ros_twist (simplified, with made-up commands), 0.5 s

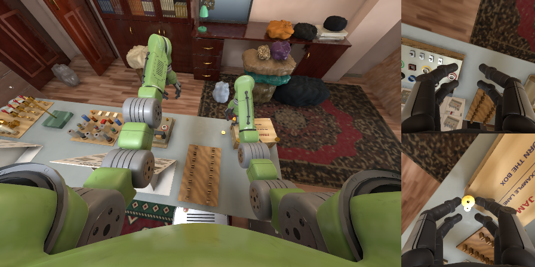R 596 -183 112, 0 0 -100, -80 -61 0, 23, tips 18 -19 147, 18 20 147, -18 20 147, -18 -20 147. L 682 176 223, 0 0 -100, 13 -99 0, 38, tips 19 27 147, 18 -27 147, -18 -27 146, -18 27 146. Base. Camera 104 1 754, 52 1 -85, 2 -100 0

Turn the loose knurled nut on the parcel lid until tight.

right_twist: {linear: {x: 0.006, y: 0.003, z: 0.000}, angular: {x: 0.00, y: 0.00, z: -0.43}}
right_gripper: {position: 0.003}
right_thumb: {thumb_x: 0.000, thumb_y: 0.035, thumb_z: -0.015}
right_index: {index_x: 0.000, index_y: -0.045, index_z: -0.021}
right_middle: {middle_x: 0.000, middle_y: -0.044, middle_z: -0.020}
right_ring: {ring_x: 0.000, ring_y: 0.044, ring_z: -0.020}
left_twist: {linear: {x: 0.000, y: 0.000, z: 0.000}, angular: {x: 0.00, y: 0.00, z: 0.00}}
left_gripper: {position: 0.038}
left_thumb: {thumb_x: 0.000, thumb_y: 0.000, thumb_z: 0.000}
left_index: {index_x: 0.000, index_y: 0.000, index_z: 0.000}
left_middle: {middle_x: 0.000, middle_y: 0.000, middle_z: 0.000}
left_ring: {ring_x: 0.000, ring_y: 0.000, ring_z: 0.000}
cmd_vel: {linear: {x: 0.000, y: 0.000}, angular: {z: 0.000}}
